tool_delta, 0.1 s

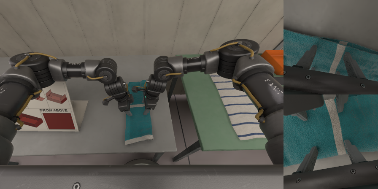R 17 609 339, -23 97 -2, -8 0 100, 66. L -67 608 331, 22 97 2, -7 0 100, 66. Base. Head 0 55. Camera 1439, 0 82 57, 100 0 0

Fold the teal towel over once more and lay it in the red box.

R498499508500500500500 L501500508500500500500 B500500500
